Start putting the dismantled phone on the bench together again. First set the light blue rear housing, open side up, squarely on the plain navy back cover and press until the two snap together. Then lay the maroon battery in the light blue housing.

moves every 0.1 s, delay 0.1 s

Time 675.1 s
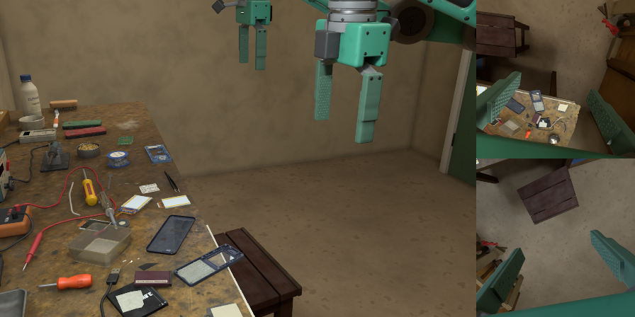C522 R509546508500600500467500595104e596519500 L539551396500600500533500406104e629517388

hold
B501497497
B504490488
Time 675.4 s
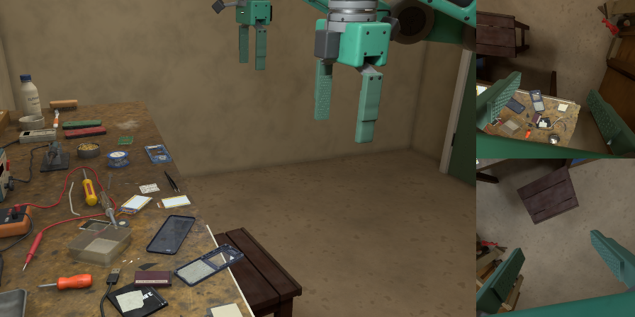C522 R509546508500600500467500595104e596519500 L539551396500600500533500405104e629517388

B509480476
B513470463
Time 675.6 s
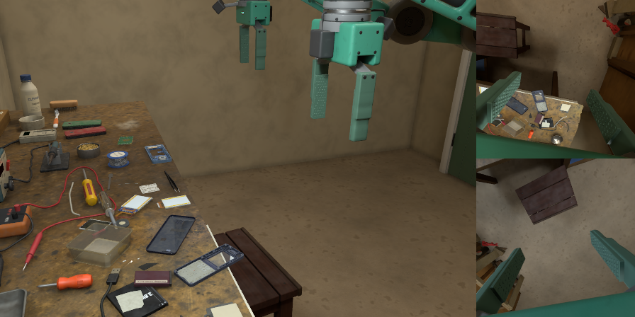C522 R509547513500600500469500595104e596519502 L537551400500600500531500405104e628517390

B516461452
B519452442
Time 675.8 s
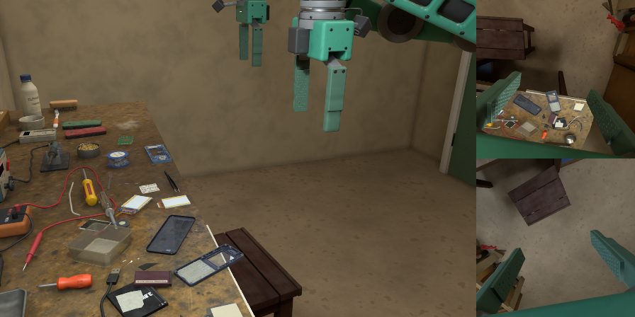C522 R508546530500600500477500597104e594519514 L528551416500600500523500403104e616517400

B521445434
B518439428
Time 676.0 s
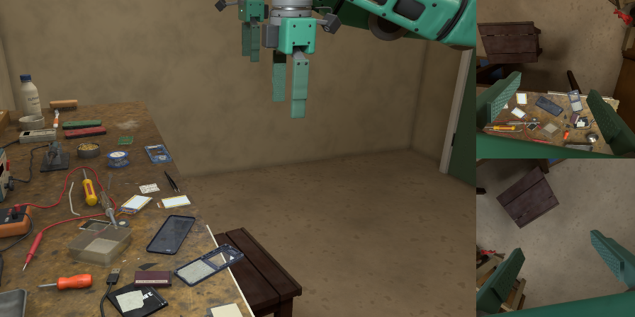C522 R509546553500600500486500599104e593519528 L518551437500600500514500401104e605517412

B515435423
B516432421
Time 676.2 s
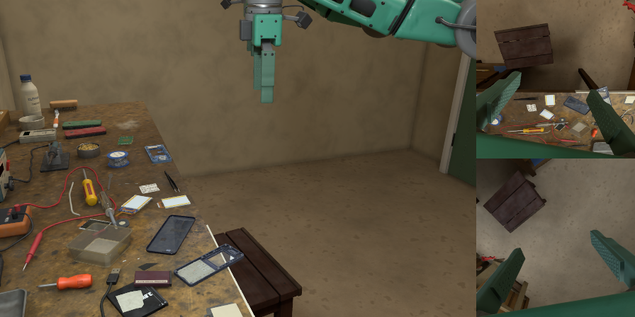C522 R513546572500600500494500600104e594519536 L512551456500600500506500400104e599517420

B520433420
B523435422
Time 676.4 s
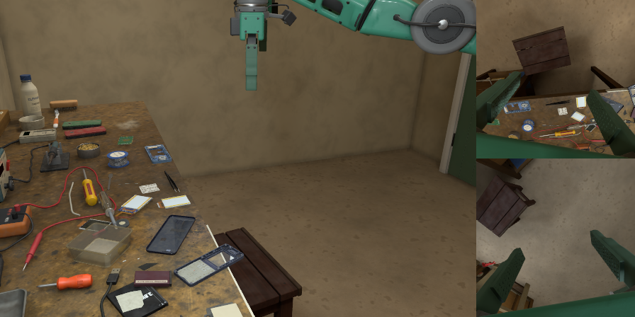C522 R524546606500600500509500600104e600519563 L506551491500600500491500400104e585516448

B523440428
B521445434
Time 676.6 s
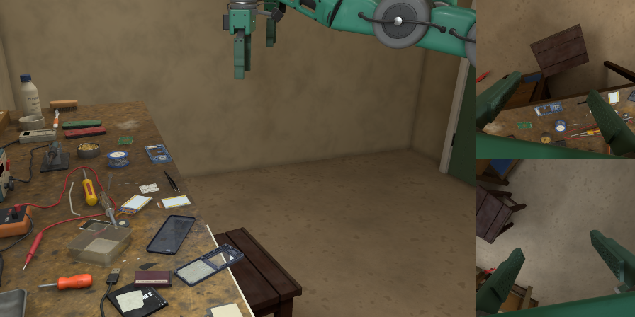C522 R531546624500600500517500599104e602519571 L503551511500600500483500401104e580516457

B519451440
B516459449
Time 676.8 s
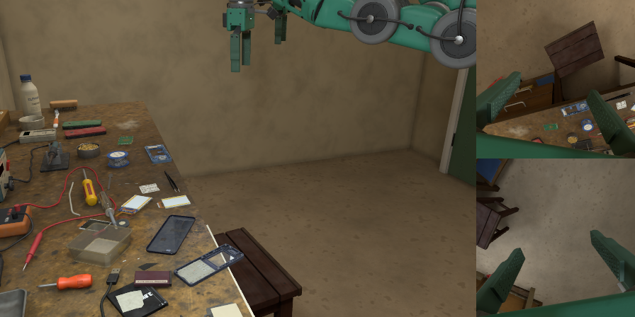C522 R541546644500600500526500597104e607519585 L503551534500600500474500403104e574516473

B513469461
B509478473
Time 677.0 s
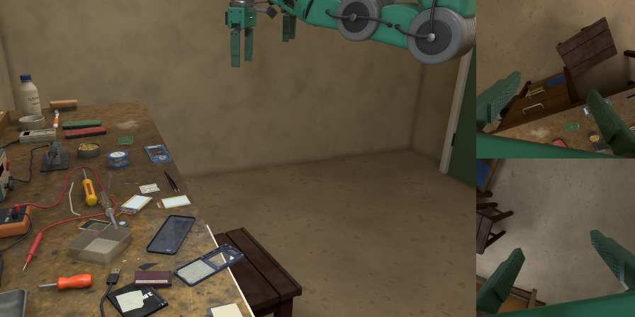C522 R551546660500600500534500594104e613519599 L504551554500600500466500406104e569516491

B505488486
hold
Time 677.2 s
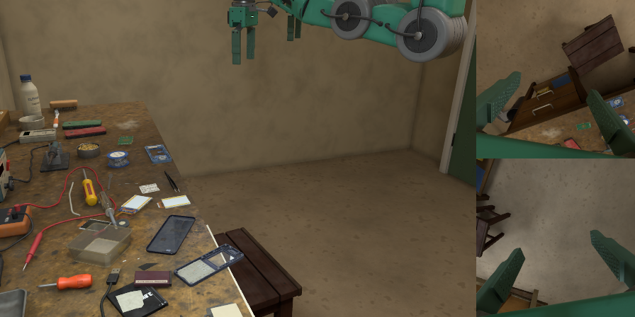C522 R554546665500600500536500593104e615519601 L505551560500600500464500407104e568516494

hold
hold
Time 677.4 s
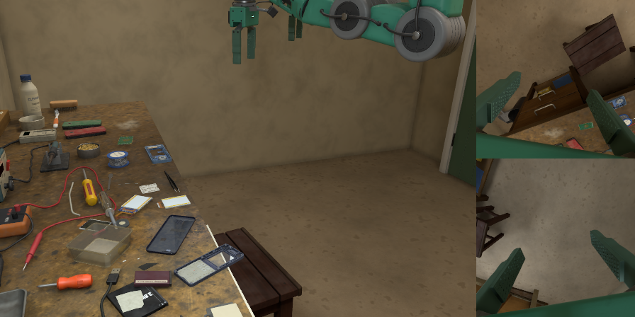C522 R554546665500600500536500593104e615519602 L505551560500600500464500407104e568517496

hold
hold
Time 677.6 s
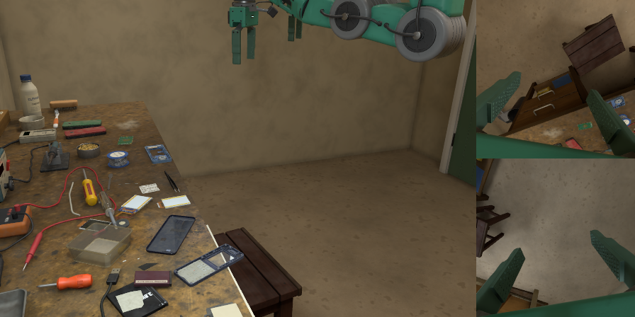C522 R554546665500600500536500593104e615519602 L505551560500600500464500407104e568517496

hold
L491507491500504500471
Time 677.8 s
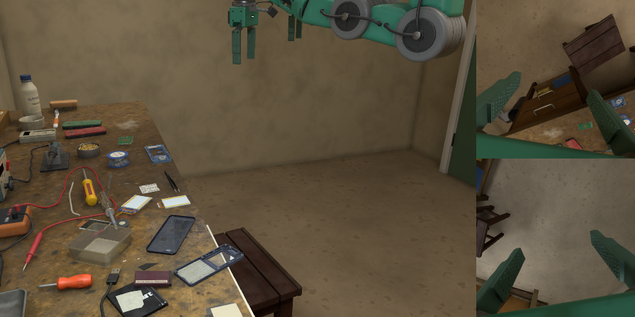C522 R554546665500600500536500593104e615519602 L505551560500600500464500407104e568517496

L481515482500509500500
L471524472500513500500
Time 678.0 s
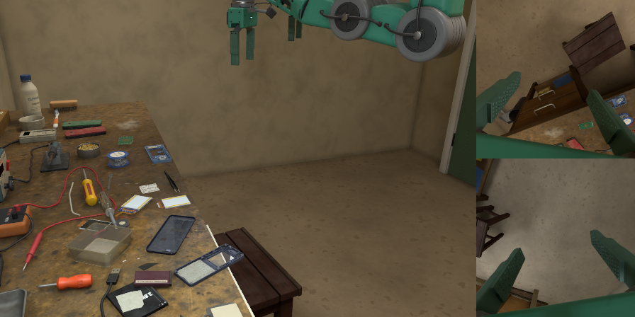C522 R554546665500600500536500593104e615519602 L503553558500600500461500408104e568517495

L466526468500515500500
L463528465500516500500
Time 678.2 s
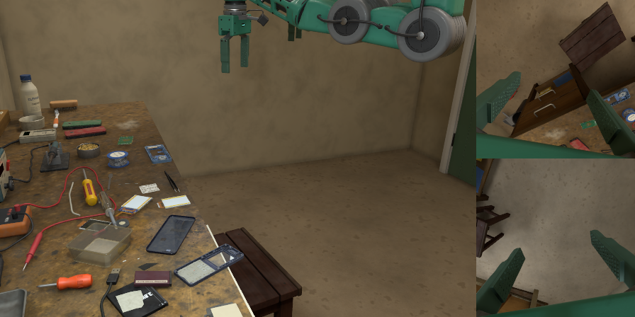C522 R554546665500600500536500593104e615519602 L495559550500600500449500414104e566520492

L462528464500516501500
L462529465500516501500e488505490
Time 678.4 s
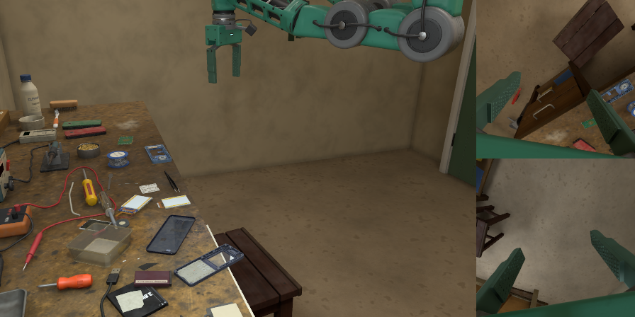C522 R554546665500600500536500593104e615519602 L487565543500600500440500420104e563522490

L463529465500517500500e486503491
L463529465500517500500e484501492
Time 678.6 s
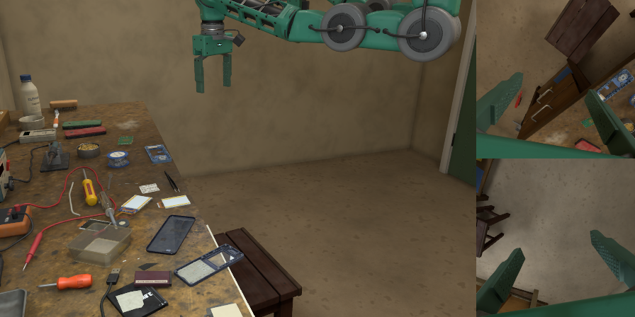C522 R554546665500600500536500593104e615519602 L482570538501600500433500426093e562522489

L463529464500517501500
L463528465500516501500
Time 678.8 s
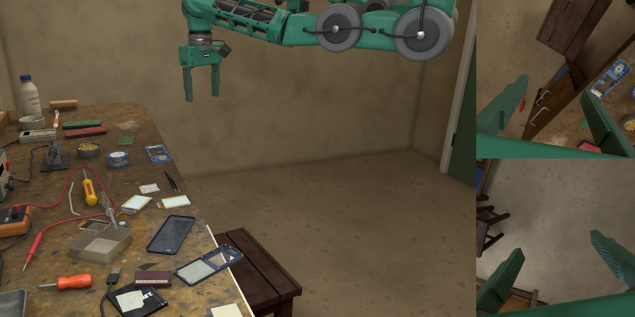C522 R554546665500600500536500593104e615519602 L472577529501600500423501436075e557522487

L463529465500516501500
L462528465500516501500
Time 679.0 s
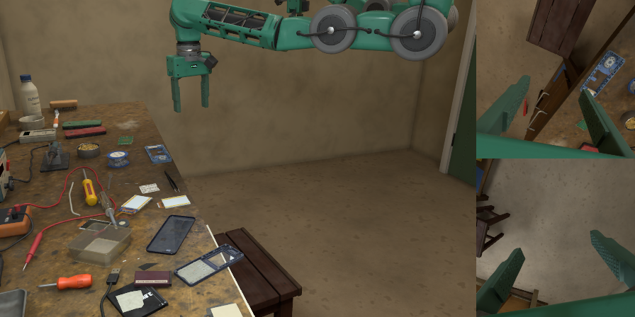C522 R554546665500600500536500593104e615519602 L465583522501600500416501446075e552523486

L463529465500516501500
L467531469500513501500e475503494
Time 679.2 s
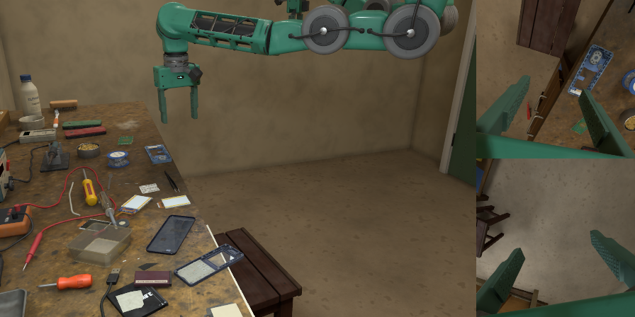C522 R554546665500600500536500593104e615519602 L458588514500600500411501455075e547523484

L472533474500509501500
L480529482
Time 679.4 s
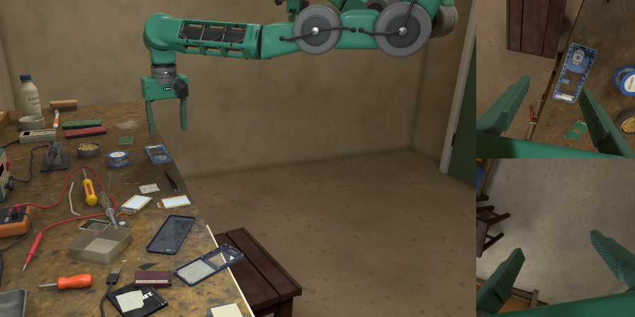C522 R554547665500600500536500593104e615519602 L453593510500600500408501461075e544523483

L487520488
L493511495
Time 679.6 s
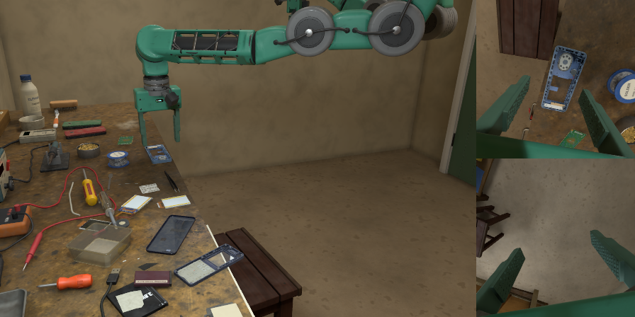C522 R554546665500600500536500593104e615519602 L449600506500600500407500463075e540524482

hold
hold
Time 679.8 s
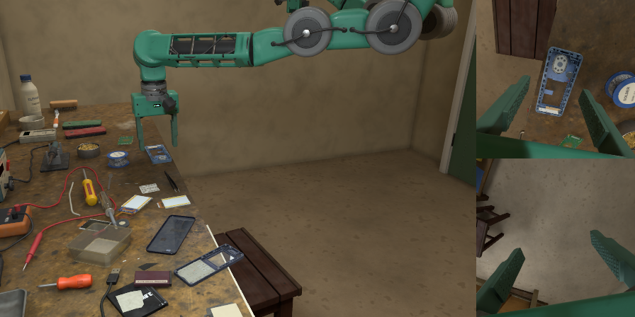C522 R554546665500600500536500593104e615519602 L448601506500600500407500463075e539524482

L500500500
hold
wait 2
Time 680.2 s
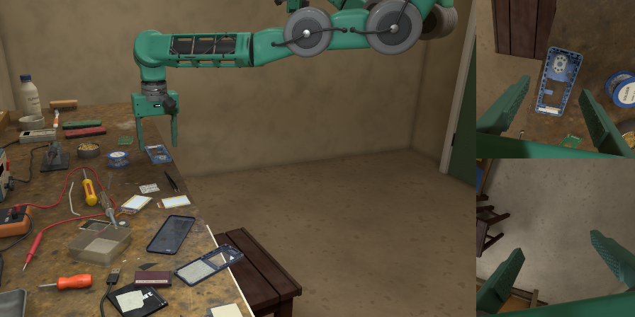C522 R554546665500600500536500593104e615519602 L448601506500600500407500463075e539524482

L500502501
L500504501
L499506502
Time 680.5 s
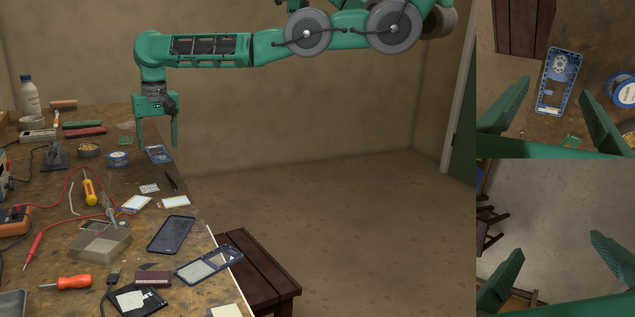C522 R554546665500600500536500593104e615519602 L448602506500600500407500463075e539524482

L499506502499500499500
L499505502
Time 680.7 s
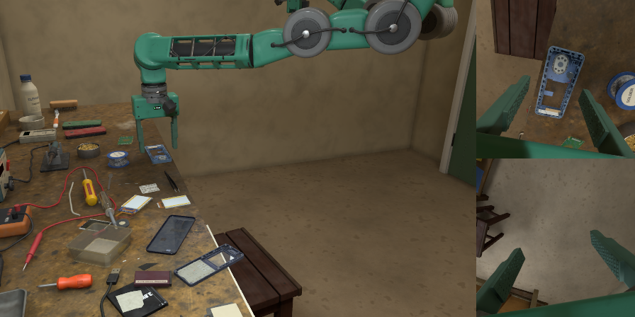C522 R554546665500600500536500593104e615519602 L448603506500600500407500463075e538524483

L499505502
L500505501
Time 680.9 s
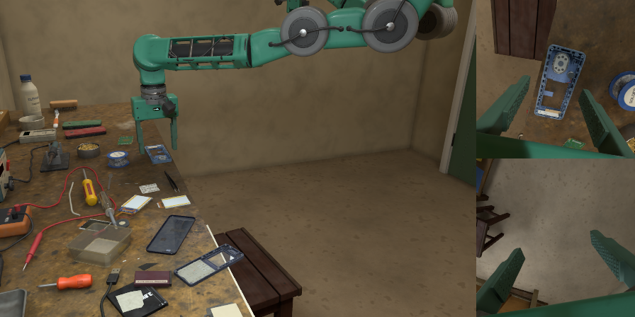C522 R554546665500600500536500593104e615519602 L448604507501600499407500463075e537524483

L500506500
L500505500
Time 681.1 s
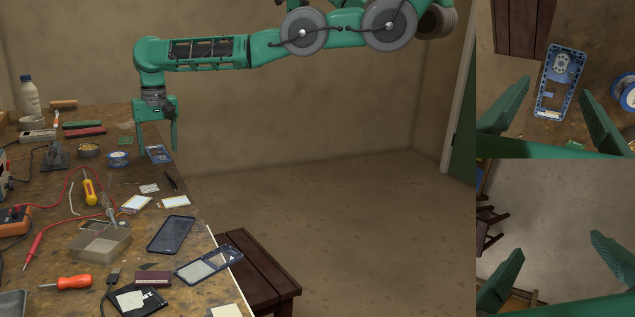C522 R554546665500600500536500593104e615519602 L448605507501600499407500463075e537524483

L500505500
L500504500
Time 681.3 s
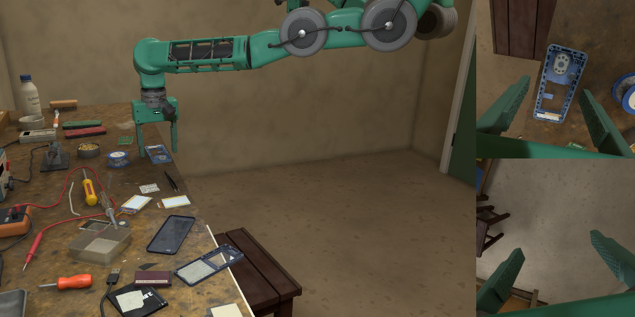C522 R554546665500600500536500593104e615519602 L448606507501600499407500463075e537524483

L500504500
L500500500
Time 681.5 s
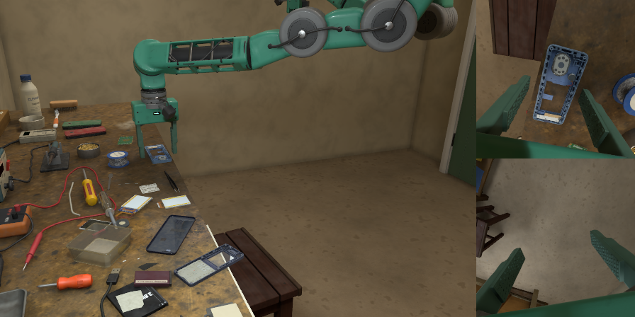C522 R554546665500600500536500593104e615519602 L448606507500600499407500462074e537524483

hold
hold
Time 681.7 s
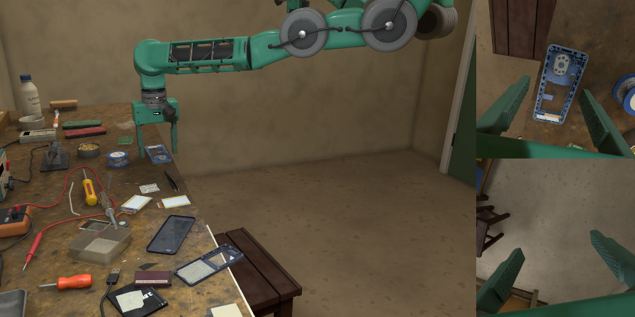C522 R554546665500600500536500593104e615519602 L448606507500600499407500463075e537524483

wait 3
L500500500500500500460
L500500500500500500460
L500500500500500500460
hold
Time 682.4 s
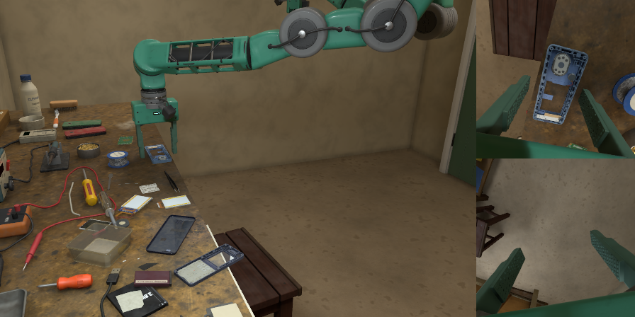C522 R554546665500600500536500593104e615519602 L448606507500600499407500463075e537524483

hold
L500500500500500500460
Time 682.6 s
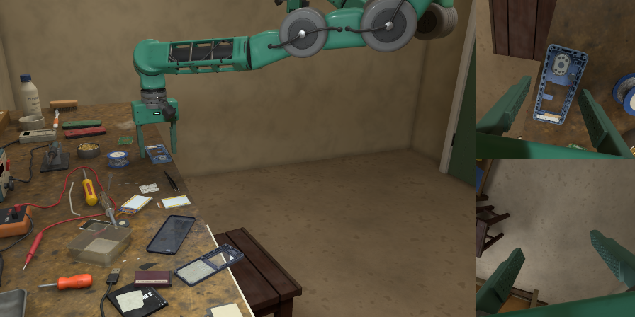C522 R554546665500600500536500593104e615519602 L448606507501600499407500463065e537524483

L500500500500500500460
L500500500500500500460
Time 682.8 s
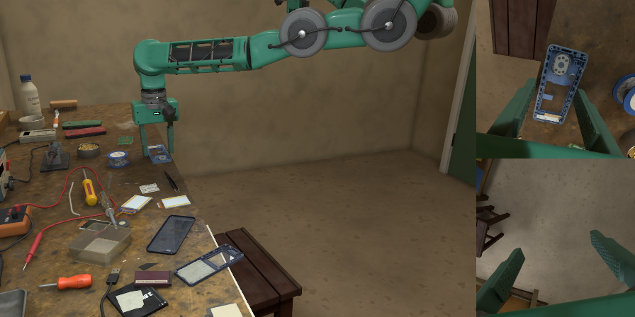C522 R554546665500600500536500593104e615519602 L448606507501600499407500463050e537524483

L500500500500500500490
L500500500500500500490
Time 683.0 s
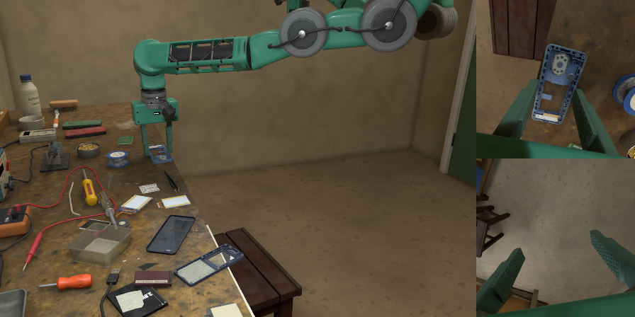C522 R554546665500600500536500593104e615519602 L448606507501600499407500463050e537524483

L500500500500500500490
hold
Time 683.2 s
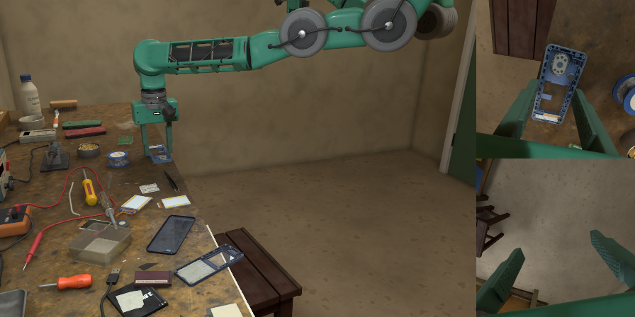C522 R554546665500600500536500593104e615519602 L448606507501600499407500463050e537524483

L500496499500502500500
L500483497500508500500e505503497
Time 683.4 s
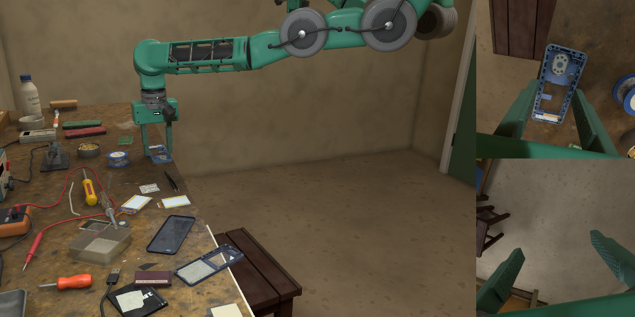C522 R554546665500600500536500593104e615519602 L448606506501600499407500463050e537524483

L500471493500516500500e506502495
L500467486500525500500e506498493
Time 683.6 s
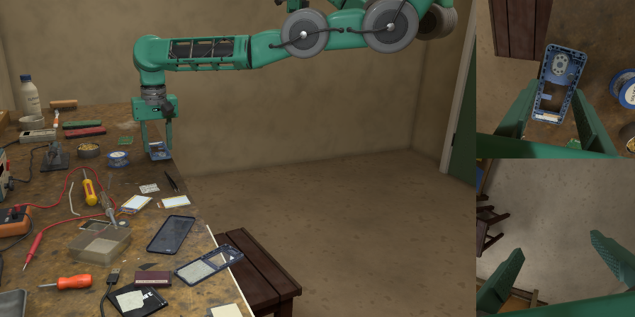C522 R554546665500600500536500593104e615519602 L448600505500600499404500473050e539525482

L500472478500532500500
L499484471500535500500
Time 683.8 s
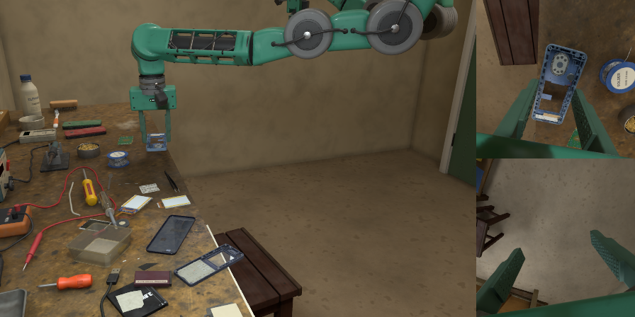C522 R554546665500600500536500593104e615519602 L448594501500600500400500494050e540524480

L500496467500536499500
L500501465500537499500e502503487
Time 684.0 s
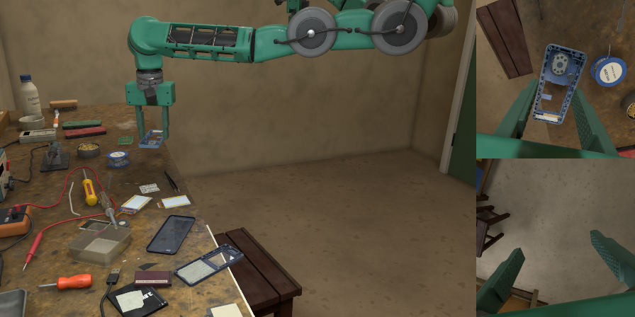C522 R554546665500600500536500593104e615519602 L448593497500600500401500512050e540524479

L499500465500537500500
L499501465500536500500
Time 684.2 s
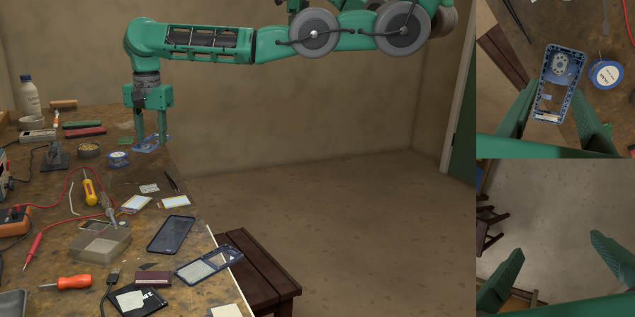C522 R554546665500600500536500593104e615519602 L448593488500600500410500543050e541524475

L499501466500536500500
L499501466500536500500e502501488
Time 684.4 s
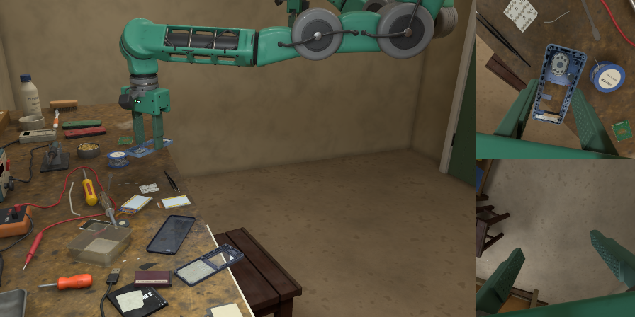C522 R554546665500600500536500593104e615519602 L447593481500600500423500564050e541524472

L499502466499536500500e502503488
L499501465499537500500
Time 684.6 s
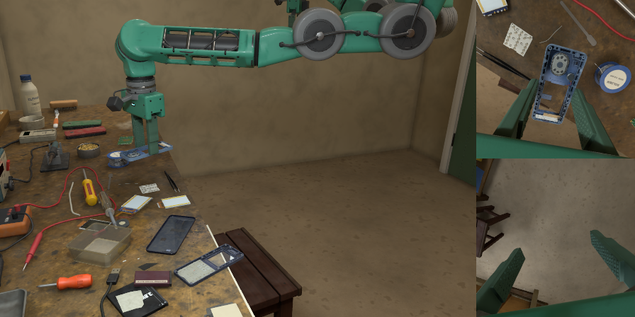C522 R554546665500600500536500593104e615519602 L447593476500600500436500577050e542524471

L499500465500537500500
L499500465500537500500e500500487
